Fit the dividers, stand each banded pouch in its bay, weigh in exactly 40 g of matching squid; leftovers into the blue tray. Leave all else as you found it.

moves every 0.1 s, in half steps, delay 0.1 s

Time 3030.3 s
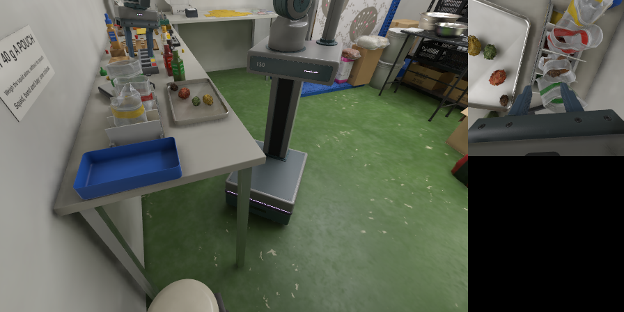C541 R428555433489599488423484438050e500446467

R533518537506538493500
R532528539504538493500
R534538541504540495500
R536552542502540494500
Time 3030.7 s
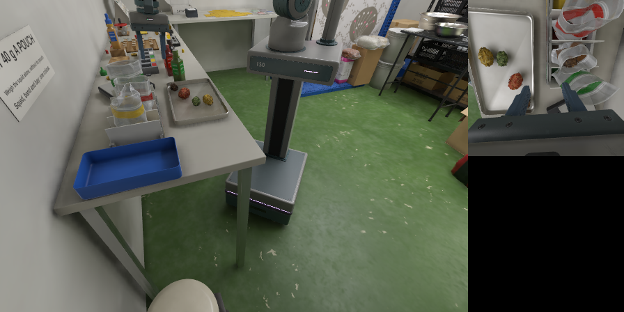C541 R435560441491599494409489461056e503444466

R536564540502540492500
R536570542502538492500
R534572539502538492500
R534572539502540492500
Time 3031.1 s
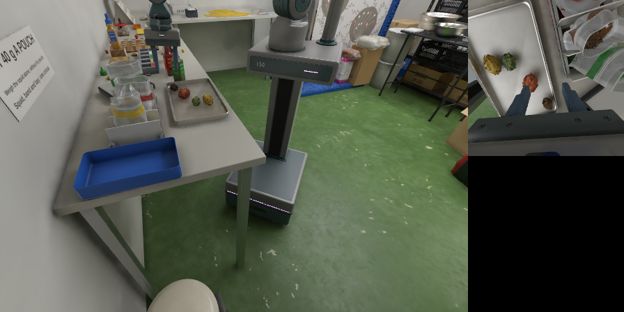C541 R442572449494600498401494487056e501446463

R535570537502540492500
R531566536502536494500
R526554531499530496500
R516532517499518498500
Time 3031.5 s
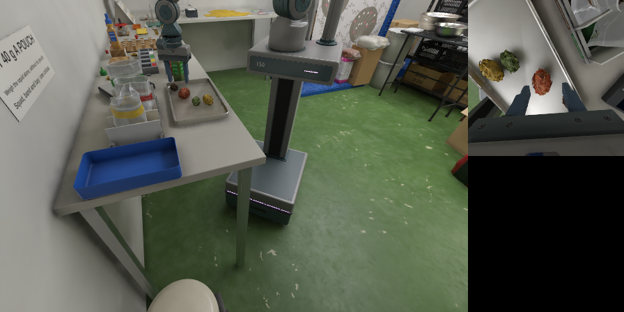C541 R448585456499600500401499511056e496452461

R507512506501506498500
hold
R500500500
hold
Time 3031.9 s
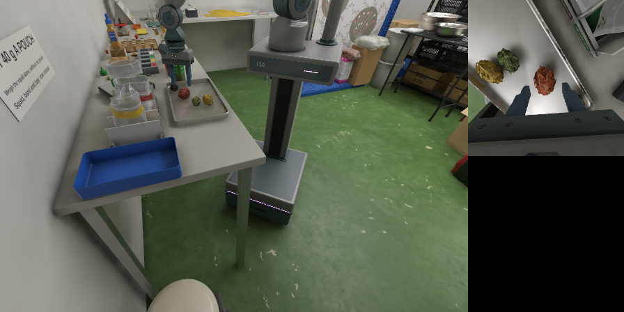C541 R450589458500600500402500519056e493454461

hold
hold
hold
hold
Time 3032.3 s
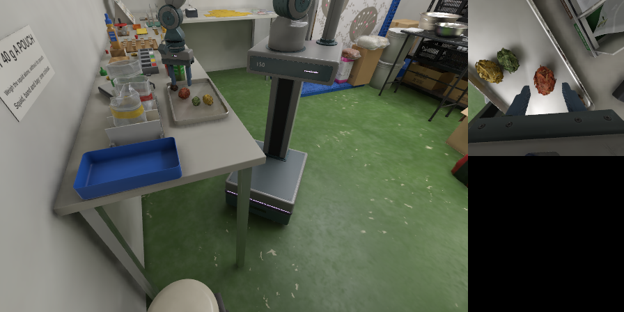C541 R450589459500600500402500519056e493454461

hold
hold
hold
hold
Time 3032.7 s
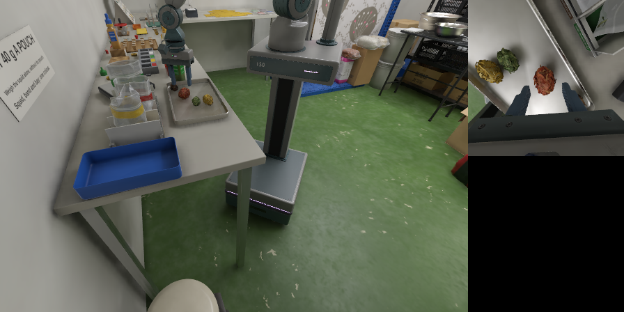C541 R450589459500600500402500519056e493454461

hold
hold
R502524501500502500500
R504548499500504500500
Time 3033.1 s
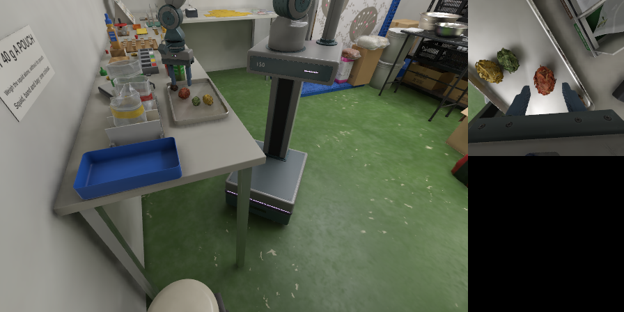C541 R450589459500600500402500519056e493454461

R504562499500506500500
R502556499
R502536501
hold
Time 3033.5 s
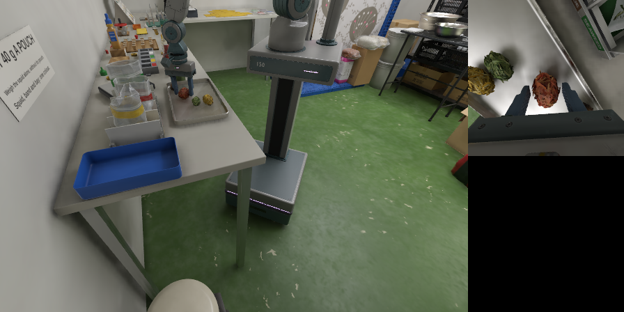C541 R451600459500600500402500522056e487461460

hold
R500498500500500500480
hold
R500500500
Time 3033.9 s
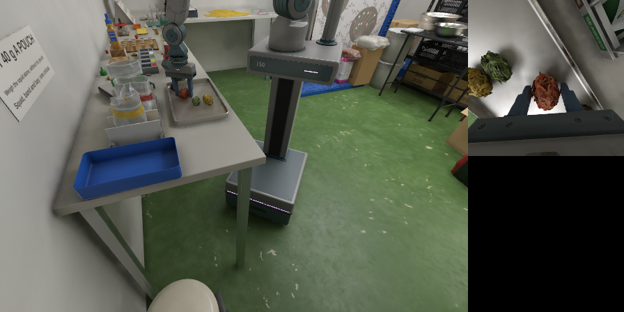C541 R451601459500600500402500522040e486462460

hold
hold
R500500500500500500497
hold
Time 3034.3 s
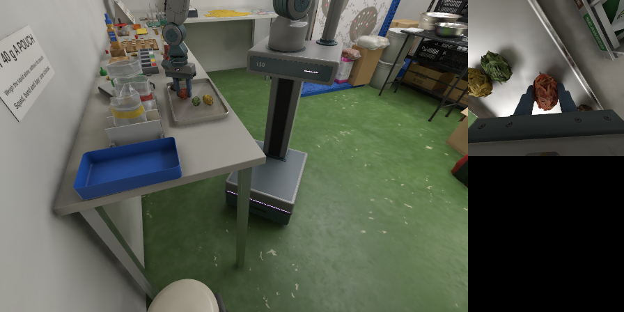C541 R451601459500600500402500522038e486462460

hold
hold
hold
hold
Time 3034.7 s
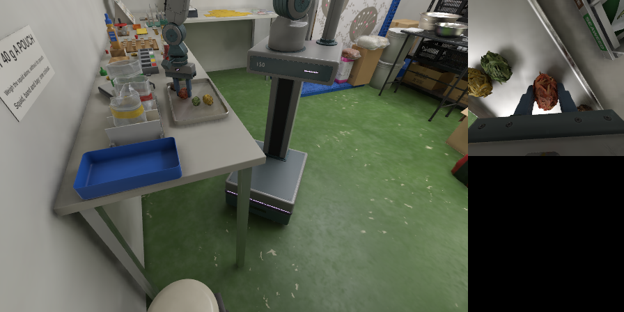C541 R451601459500600500402500522038e486462460

hold
hold
hold
hold
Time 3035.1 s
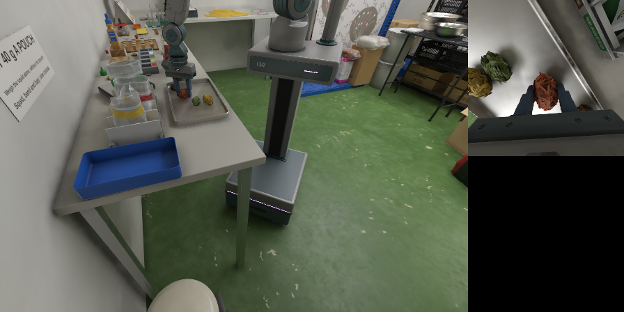C541 R451601459500600500402500522038e486462460

hold
hold
hold
hold
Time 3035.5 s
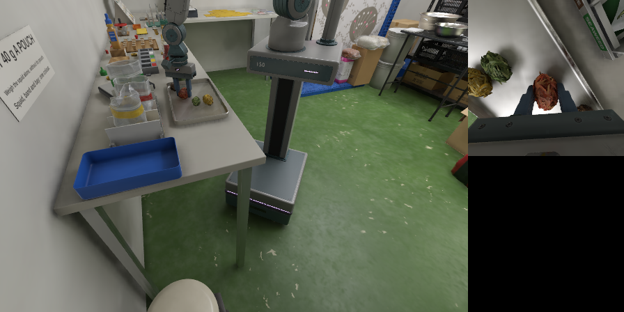C541 R451601459500600500402500522038e486462460

hold
hold
hold
R500468500e516476509
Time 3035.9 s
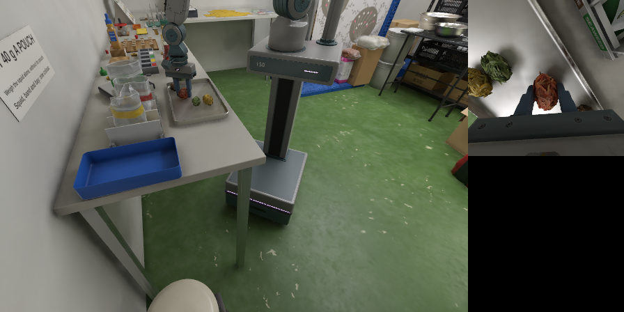C541 R451601459500600500402500522038e486462460

R502438494
R509424469500496500500
R520434439500492500500
R526454412500488500500
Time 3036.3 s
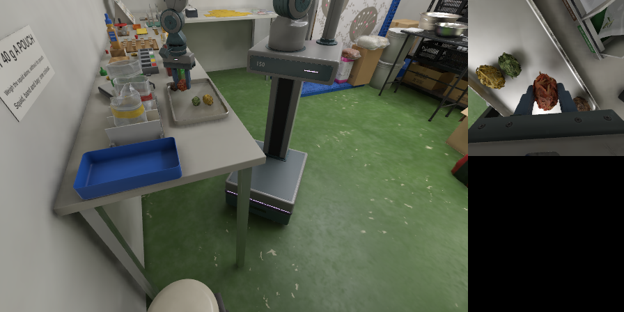C541 R452590455500600500402500520038e492455460

R532472401500486500500
R533486395501484498500
R533488391500482500500
R534488393500484500500
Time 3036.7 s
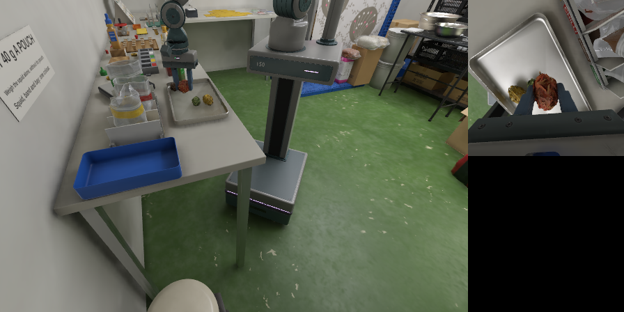C541 R458585435500600500401500510038e502452450

R534488393500484500500
R534490393500484500500
R532490393500484500500
R534488393500484500500e528512462
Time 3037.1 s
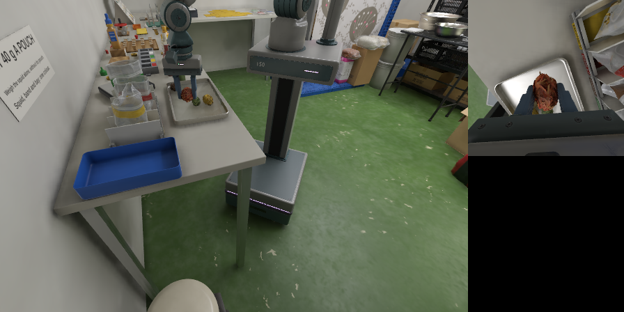C541 R464582416500600500400500500038e510453440

R533486395498484499500
R531488395498484499500
R526488393500484500500
R507488392500482500500
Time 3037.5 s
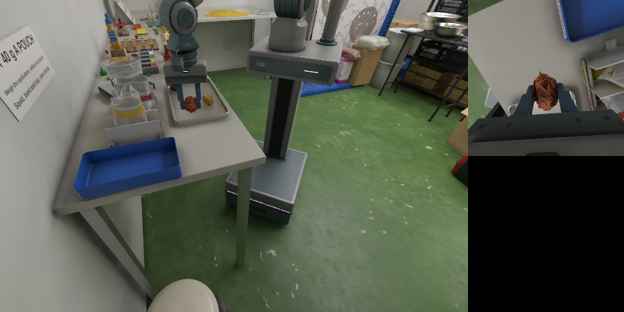C541 R471580391500600500401500487038e515456432

R483488397500482500500
R455494405500482500500
R438504413500484500500
R434524420498486499500
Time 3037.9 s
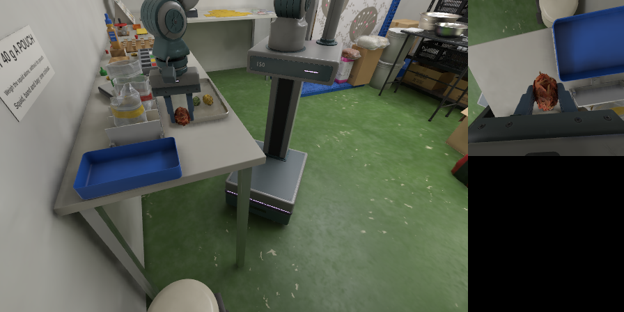C541 R467578371500600501403500475038e515465423

R437540425498486501500
R447546438498488501500
R460540453499492502500
R478524475498496499500
